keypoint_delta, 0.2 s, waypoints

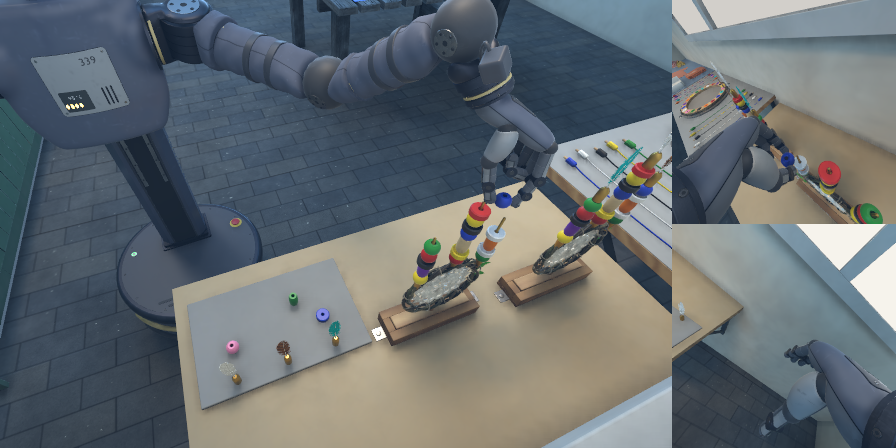R -514 327 170, 0 100 0, 41 0 -91, 96, tips 15 -12 123, 21 106 124, 4 106 125, -13 107 122, -28 104 102. L 239 345 336, -6 94 -33, -99 -1 15, 9, tips 15 -30 125, 16 -64 126, 6 -44 67, -10 -41 59, -22 -41 54. Base. Camera 1362, 1 77 64, 100 -2 0

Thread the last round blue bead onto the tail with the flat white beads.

R500500499499501501499501501t500500500 L506503483503500501485501504t500495499i500504499m500500500r500499499l500500500 B500500500
